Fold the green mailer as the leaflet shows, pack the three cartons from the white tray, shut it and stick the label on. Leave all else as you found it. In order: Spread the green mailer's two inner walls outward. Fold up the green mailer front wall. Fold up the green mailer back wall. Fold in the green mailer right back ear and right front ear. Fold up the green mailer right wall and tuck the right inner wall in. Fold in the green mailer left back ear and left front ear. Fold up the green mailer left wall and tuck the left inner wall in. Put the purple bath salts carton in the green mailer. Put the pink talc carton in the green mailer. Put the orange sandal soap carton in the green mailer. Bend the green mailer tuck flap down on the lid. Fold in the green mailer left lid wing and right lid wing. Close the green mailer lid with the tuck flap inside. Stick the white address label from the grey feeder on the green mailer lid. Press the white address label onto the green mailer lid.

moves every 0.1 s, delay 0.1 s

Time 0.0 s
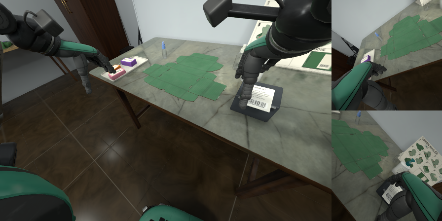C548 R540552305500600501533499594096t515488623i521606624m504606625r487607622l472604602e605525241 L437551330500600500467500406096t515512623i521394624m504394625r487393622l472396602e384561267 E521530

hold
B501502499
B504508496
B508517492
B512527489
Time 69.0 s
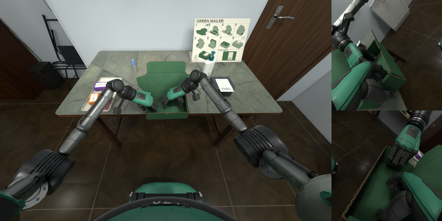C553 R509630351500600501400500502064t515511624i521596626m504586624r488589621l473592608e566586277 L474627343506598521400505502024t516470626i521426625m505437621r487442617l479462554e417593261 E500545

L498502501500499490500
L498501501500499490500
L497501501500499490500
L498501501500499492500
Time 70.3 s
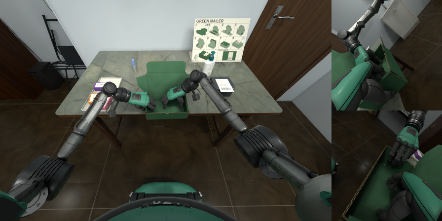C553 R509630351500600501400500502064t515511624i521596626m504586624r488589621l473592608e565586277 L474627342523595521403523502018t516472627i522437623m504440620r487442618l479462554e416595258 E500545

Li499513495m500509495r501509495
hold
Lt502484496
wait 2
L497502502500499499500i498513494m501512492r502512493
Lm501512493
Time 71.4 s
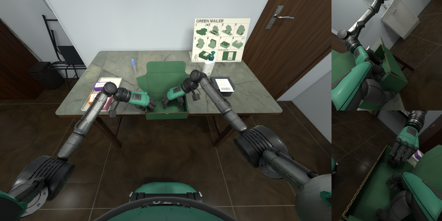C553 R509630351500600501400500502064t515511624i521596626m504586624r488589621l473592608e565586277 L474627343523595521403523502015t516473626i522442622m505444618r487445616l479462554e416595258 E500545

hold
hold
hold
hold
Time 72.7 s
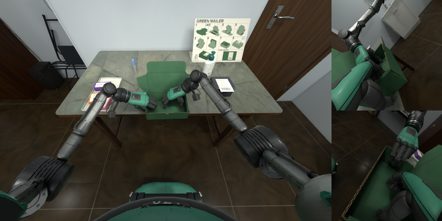C553 R509630351500600501400500502064t515511624i521596626m504585624r488589621l473592608e566586277 L473627343524595522403524501038t515479624i520427622m505426621r489426619l479462554e416595257 E500545

Lt500496500i501497502m500497503
Li500497502r500499501
Li500498501m500499501
Lt500499500
L501501501500500501500
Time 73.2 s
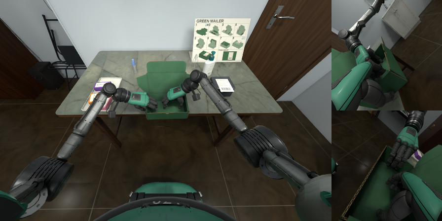C553 R509630351500600501400500502064t515511624i521596626m504585624r488589621l473592608e566586277 L473627343524595522403524501037t515472625i521420625m504420625r488419622l479462554e417595257 E500545

L503502501498500508500
L504502502497500515500
L504502502496500518500
L504502502496500518500
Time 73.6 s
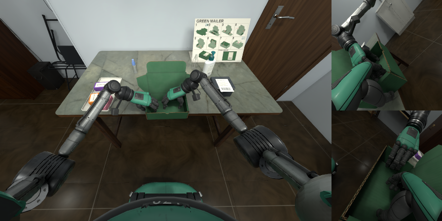C553 R509630351500600501400500502064t515511624i521596626m504585624r488589621l473592608e566586277 L474628343510598519401511501037t515472625i521420625m504420625r488419622l479462554e417594260 E500545

L504502502496500518500t500499499
L504502502497500517500
L502502502498500511500
Lt500498500
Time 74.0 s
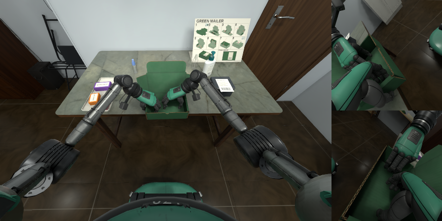C553 R509630351500600501400500502064t515511624i521596626m504585624r488589621l473592608e566586277 L474629343486598514401486501037t515472624i521420625m504420625r488419622l479462554e419590267 E500545

hold
Lt500497501
Lt500492500i500507500m500507500r500508500
L501502501500501501500t501484499i501508501m499507502r498507502
Lt501482497m500514496r498514497
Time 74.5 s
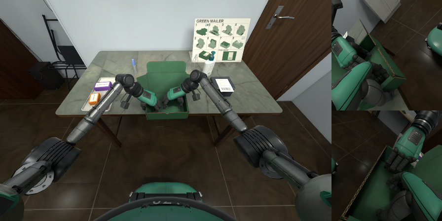C553 R509630351500600501400500502064t515511624i521596626m504585624r488589621l473592608e566586277 L474629343485598513401485501035t515470625i521421625m504421625r488421622l479462554e420589268 E500545

Lt501478495i500504501m500514496r499514497
Lt501476492i500504500m501514495r501514496
Lt500480494i500504500m501513494r502513495
Lt499487496m501513494r502512494
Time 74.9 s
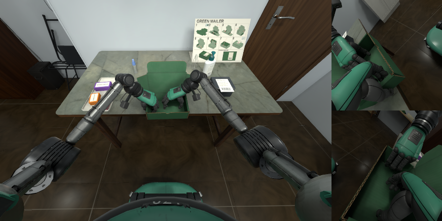C553 R510630351500600501400500502066t515508624i521596626m504585624r488589621l473592608e566586277 L474628343484598513401484501016t516463626i521428626m504436622r486438619l479462554e420589269 E500545

Lt497492497r502512494
Lt496498498i500501500m500510495r502512493
hold
Li500501500m500507496r501511493
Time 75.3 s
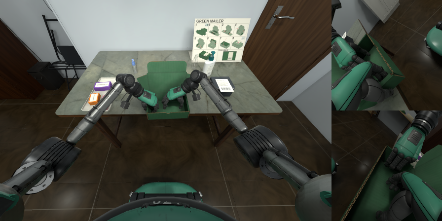C553 R510630351500600501400500502068t515507624i521596626m505586624r488589621l473592608e566586277 L474629343484598513401484502015t515466626i521431626m505442620r488446616l479462554e420589269 E500545

L499500502500499500500t498491496i500499500m500507496
Lt498487495m500507496r501509495
L498500502t499484494i500500501m500508495
Lt499480493
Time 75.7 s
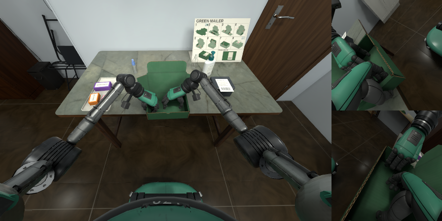C553 R509630351500600501400500502068t515507624i521596626m505586624r488589621l473592608e565586277 L475629343484598513401484502014t514467625i521433626m504444618r488448614l479462554e420589269 E500545

Lt500478493r500507496
hold
hold
L500501502501499493500
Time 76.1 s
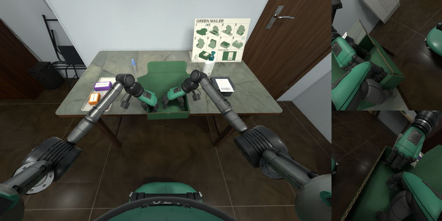C553 R510630351500600501400500502068t515507624i521596626m505586624r488589621l473592608e566586277 L474629343485598513401485501011t514465625i521432627m504447617r489450613l479462554e420589269 E500545

L499500502502499486500
L499499502503499482500t497496499m501506496
L500499502503499482500t497495499m501507496
L500499502503499488500t498492498m501508495
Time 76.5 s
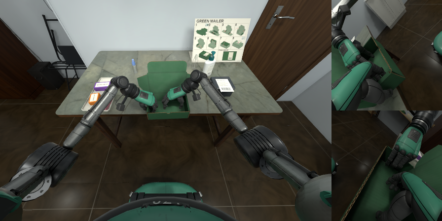C553 R510630351500600501400500502068t515507624i521596626m505586624r488589621l473592608e566586277 L474628343500599515400500501011t514466625i521433627m504447617r488449614l479462554e418591265 E500545

Lt499487496m500507495
Lt500482494m500508494
Lt500478492r501507495
Lt498492498i500505498m502507500r500491503
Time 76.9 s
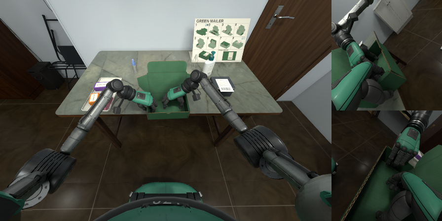C553 R510630351500600501400500502068t515507624i521596626m504586624r488589621l473592608e566586277 L475628343510598518401510501013t514468625i521433627m503448616r488449614l479462554e417593262 E500545

Lt499488497i500514496r501491502
Lt500485496m502507500r502492501
Lt500480494i499511497m501507500r501492500
Lt501476492i499508498m501507500r500491501
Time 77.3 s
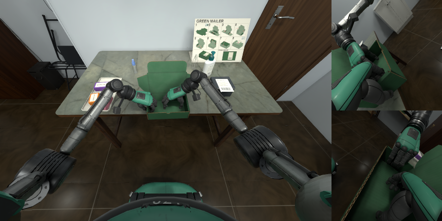C553 R510630351500600501400500502068t515507624i521596626m504586624r488589621l473592608e566586277 L474628343510598518401510500007t514468625i521445624m504448619r489441616l479462554e417593262 E500545

Lt501473490i499510497m501507500r499490502
Lt502471488i499511496m501508499r499490501
Lt502469487i499513494m500510496r499490500
hold
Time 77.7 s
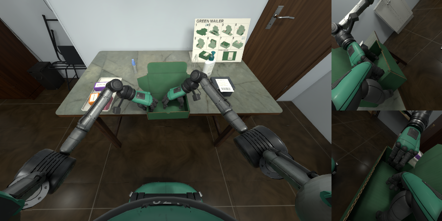C553 R510630351500600501400500502068t515507624i521596626m504586624r488589621l473592608e566586277 L474628343510598518401510500004t514467625i521447624m505448624r489430617l479462554e417593262 E500545

hold
L502506502496500501500t497495499i500507497m499505496
L501510503494500502500t498493497i500510495
L501513503493501503500t499489497i500513494m500507495
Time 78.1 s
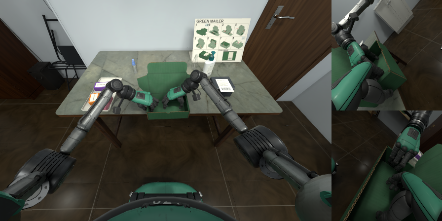C553 R510630351500600501400500502068t515507624i521596626m504586624r488589621l473592608e566586278 L474628343510598517401510500004t514467625i520448624m505448623r488423617l479462554e418593262 E500545

L500515503494501503500t500485495i499513493m501509494
L499516502t502479493i499513493m501510493l500500501
L498518502497500501500t503474491m501511492l501500503
L498518502
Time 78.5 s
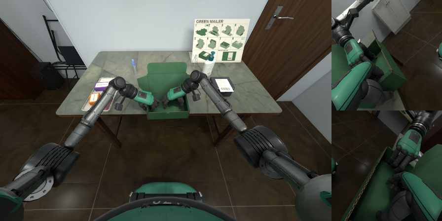C553 R510630351500600501400500503068t514507624i521596626m504586624r488589621l473592608e565586278 L475629344507599511400507500004t513470625i518450622m505451620r488423617l479462552e419592266 E500545

hold
hold
Lt501488498i502508495m502512491l499501504
Lt502483497l499501506
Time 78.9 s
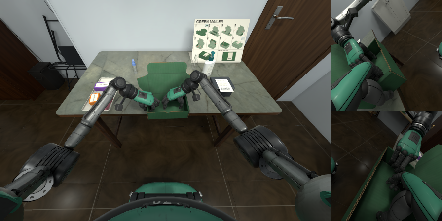C553 R509630351500600501400500502069t513507624i521596626m504587625r488589621l473592608e565586278 L475629344507599512400507500004t513469625i518450622m503451620r488423617l480462552e419592266 E500545

Lt503480496l499501506
Lt504476494m501511492
Lt505472491l500500507
Lt505469489l501500507
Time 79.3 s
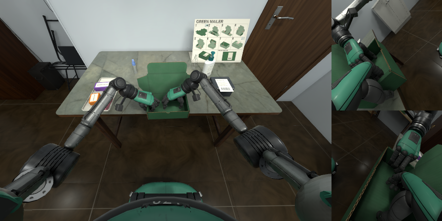C553 R509630351500600501400500502069t513507624i521596626m504587625r488589621l473592608e565586278 L475629345507599513400507500004t514470626i519450621m505451619r488423617l478463553e419592266 E500545

hold
hold
hold
hold
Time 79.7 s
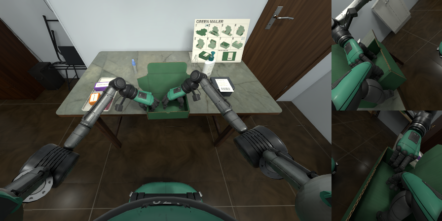C553 R510630351500600501400500502069t513507624i521596626m504587625r488589621l473592608e566586278 L475629345507599513400507500004t514468626i519449621m505450620r488423617l479463554e419592266 E500545

R502494498t502512500i500496500m500493500r500495500l500494501 L499511500496500501500
R503479496t503524498i500490501m500490500 L499506499497500501500
R502465497t503535494i500483501m500487499 L500501498497500501500
R502461495t503532490i500482499m500488498r500496500l499497500 L500498498498500501500
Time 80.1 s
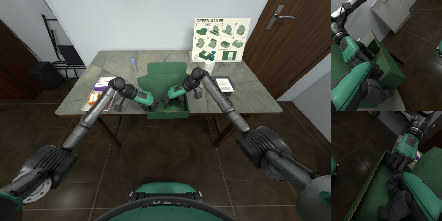C553 R510624349500600500400500502046t516523623i521589626m504580625r488585621l473586609e567586276 L474629343506599514400506500004t514468626i519448622m505449620r488423617l479464555e418592264 E500545

R502461494t499490502i500504499m500499501r500496500l500496500 L501498498t501494498l500498498
R505463494499501501500i500505499m500501501r500495500l500496500 L500500498t501491496i501510495l501498496
R519472494492509508500i500500499r499495500l500496500 L496500499498503500500t502488495l501498495
R526484495488513512500i500491499r499495500l500496500 L493499500499504500500t503480492l500499498
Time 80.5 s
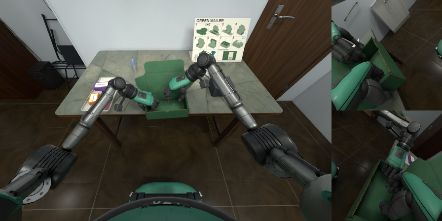C553 R512608346498600499400499504041t515524624i521585626m504575625r488580622l473582609e570584277 L474629342505599513400505501004t514472626i519451620m505453618r488423617l479462554e418592264 E500545

R518495498t500505499i500498500m500498500r500495500l500496500 Lt504473490l500500501
Rt501517496i500496500m500495499r500497500 Lt504471490i501507496
R499501500t500498500i500503500m500500501r500499500l499500500
R500499500500500500500i500496500l500499500 L499500500
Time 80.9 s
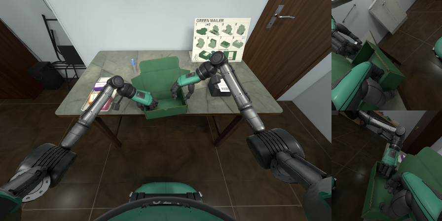C553 R518605345488599490402490515034t515527623i521579625m504573625r487575622l473577609e574585275 L473628342505599512400505504004t516470625i520451620m505453618r488423617l480462554e417591264 E500545

R515495497493508507500m500503501 L499500499
R535490494484519516500i500496500m500501500 L498500498500501500500
R547489492479524521500t500499500
R546489493479523521500 L500500499500501499500
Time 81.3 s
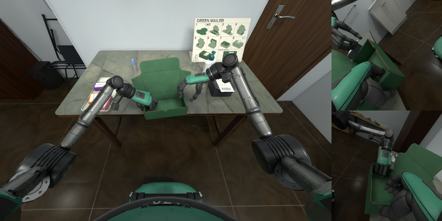C553 R526602343472594480408479533040t515519624i521575625m504575626r487575622l473577609e578587271 L472628342505599512400505505004t517470625i522450621m505453618r488423617l480462554e417591264 E500545

R540490496480522520500
R535491501481522519500
R527492510481521519500
R519494519481520520500
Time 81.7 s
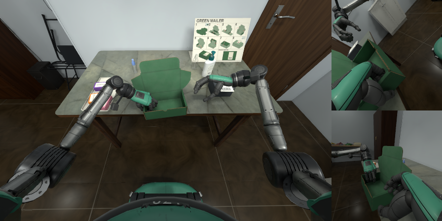C553 R542597342438573471432470567040t515519624i521575625m504574626r487575622l473577609e584591262 L472628342506599512400506505004t517470625i522450621m505453618r488423617l480462554e417591264 E500545

R513496524480521520500 Li499508495
R510497525480521520500
R510496524481521520500
R510496524482521520500
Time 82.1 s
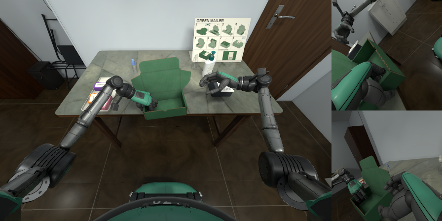C553 R546594352412542477465477591040t515519624i521575625m504575626r487575622l473577609e581593262 L472628342506599512400505505004t517470625i523450620m505453618r488423617l480462554e417591264 E500545

R511496524481521519500
R510496523481521519500
R507497516487515514500
R502498507
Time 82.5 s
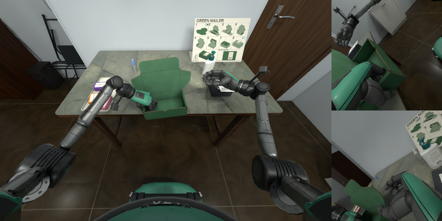C553 R550591363401512497497498600040t515519624i521575625m504575626r487575622l473577609e577596260 L472628342506599512400505505004t517470625i524450620m505453618r488423617l480462554e417591264 E500545

R500499501499502501500
hold
R500500500500500500500
hold
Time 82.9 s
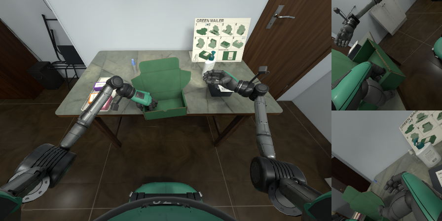C553 R551590364400509500500500600040t515519624i521575625m504575626r487575622l473577609e576597259 L472628342506599512400505505004t517470625i524450620m505453618r488423617l480462554e417591264 E500545

L500500500500500500500
hold
R500500499
hold
L499499499
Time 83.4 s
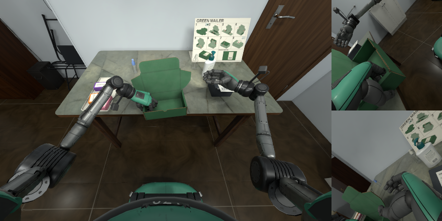C553 R551590364400509500500500600040t515519624i521575625m504575626r487575622l473577609e576597259 L472628342506599512400505505004t517470625i524450620m505453618r488423617l480462554e417591264 E500545

hold
L500499499
hold
hold
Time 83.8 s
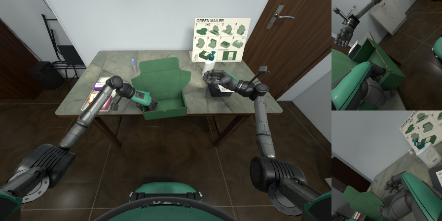C553 R551590364400509500500500600040t515519624i521575625m504575626r487575622l473577609e576597259 L472628342506599512400505505004t517470625i524450620m505453618r488423617l480462554e417591264 E500545

B501500500
B506500501
B515500502
B524500502
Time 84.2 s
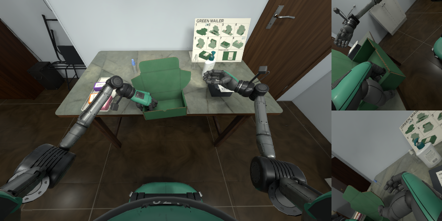C553 R551590364400509500500500600040t515519624i521575625m504575626r487575622l473577609e576597259 L472628342506599512400505505004t517470625i524450620m505453618r488423617l480462554e417591265 E500545

B530500503
B533500503
B532501503
B528501503
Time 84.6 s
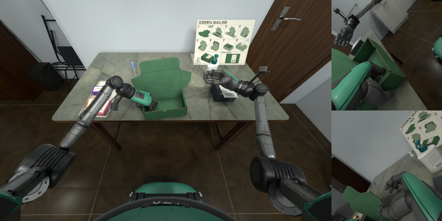C553 R551591364400509500500500600040t515519624i521575625m504575626r487575622l473577609e576597258 L472628341506599512400505505004t517470625i524450620m505453618r488423617l480462554e417591264 E500545

B521500502
B512500501
hold
R500498497
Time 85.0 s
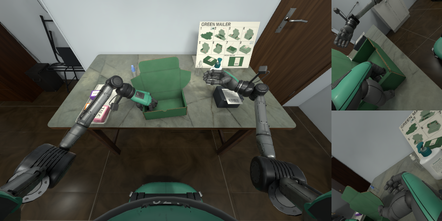C553 R551591363400509500500500600040t515519624i521575625m504575626r487575622l473577609e576597258 L472628341506599512400505505004t517470625i524450620m505453618r488423617l480462554e417591263 E500545

hold
L500500499
hold
hold
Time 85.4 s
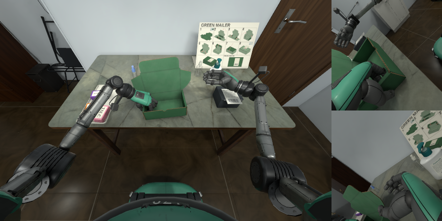C553 R551590364400509500500500600040t515519624i521575625m504575626r487575622l473577609e576597259 L472628342506599512400505505004t517470625i524450620m505453618r488423617l480462554e417591264 E500545

hold
hold
Lt496515500i501493500m500490504r499506502
Lt495520499i500493500m500491502
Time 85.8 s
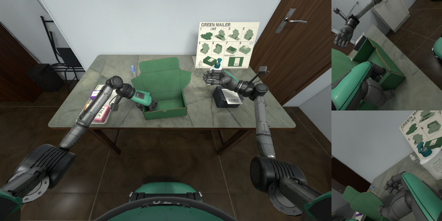C553 R551590364400509500500500600040t515519624i521575625m504575626r487575622l473577609e576597259 L472628341506599512400505505004t517470625i524450620m505453618r488423617l480462554e417591264 E500545

Lt496522499i500493500r499505502
Lt497514499i500490502m500490502r500500502
Lt499501500i499486504m500489504r500498502
Lt500495500i499487503m500488504r500497502
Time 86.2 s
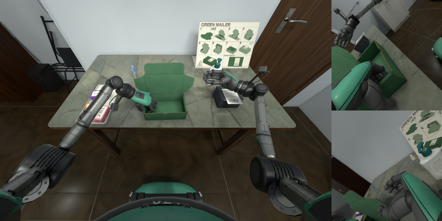C553 R551590364400509500500500600040t515519624i521575625m504575626r487575622l473577609e576597259 L472628341506599512400505505034t513491624i524441620m505442620r487428619l480462554e417591264 E500545

Lt500493500i498492502m499488503
Li498495502
hold
hold
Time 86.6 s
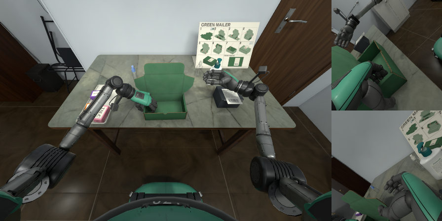C553 R551590364400509500500500600040t515519624i521575625m504575626r487575622l473577609e576597259 L472628341506599512400505505043t513485624i522428624m504427625r487425621l480462554e417591264 E500545

L498484499503499500500
L496468498507497499500
L494459497508497498500
L493462496507495498500
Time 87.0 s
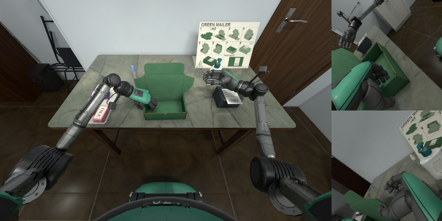C553 R551590364400509500500500600040t515519624i521575625m504575626r487575622l473577609e576597259 L471622341506598517400506503043t512484624i521426625m504426625r487425621l480462554e414591262 E500545

L484470497504485499500
L473479497501474500500
L465484497498466500500
L465487497498466500500
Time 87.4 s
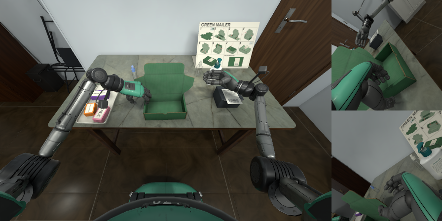C553 R551590364400509500500500600040t515519624i521575625m504575626r487575622l473577609e576597259 L464609340503597524402507483043t512484624i521426625m504426625r487425621l480462554e407590256 E500545

L477492498499478500500
L492497499499491500500
hold
hold
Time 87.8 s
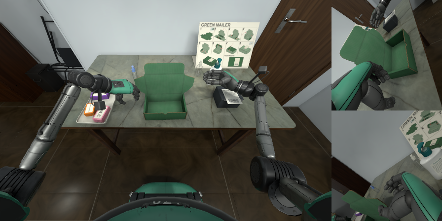C553 R551590364400509500500500600040t515519624i521575625m504575626r487575622l473577609e576597259 L455605339495597522412507452043t512484624i521426625m504426625r487425621l480462554e403591250 E500545

hold
Lt500503501i500495502m500498501r500502500
Lt501511502i501488502m501490502r501512495l500500501
L500500500t502521500i502477500m502479501r501527479l500500502
Lt503523498i502477498m502473499r502531459l499500504
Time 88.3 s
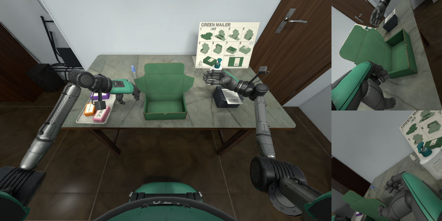C553 R551590364400509500500500600040t515519624i521575625m504575626r487575622l473577609e576597259 L455605339495598522413506452052t512488625i521420627m504423626r488429620l480462554e403591250 E500545

Lt502517497m502478498r502521457l499500504
Li501491498r502508471l500499504
Li500495499l500499502
Lm500499500r500500497
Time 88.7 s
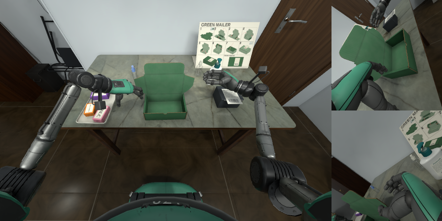C553 R551590364400509500500500600040t515519624i521575625m504575626r487575622l473577609e576597259 L455605339495598522413506452096t515511623i523397625m506395625r490461573l479462559e403591250 E500545

Li500499500r500499496
Lr500499496
Lr500500498
Lr500500499
